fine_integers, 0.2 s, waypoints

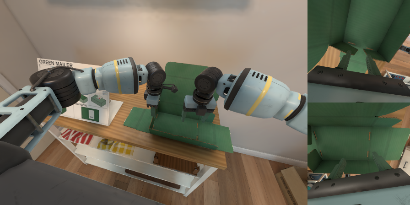R 528 -64 103, 0 2 -100, 22 -98 -2, 80. L 550 123 87, 1 1 -100, -100 -6 -1, 45. Base. Head 15 44. Camera 157 21 532, 70 19 -69, 26 -97 0
52831,-6383,10257,-31078,-3391,-3,7991,55026,12306,8673,-22773,21454,-47,4539,0,0,0,2624,7689

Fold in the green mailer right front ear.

51741,-7881,10911,-30687,-5951,20,7991,55019,12446,7622,-22882,21499,190,4587,-5,21,5,2618,7689
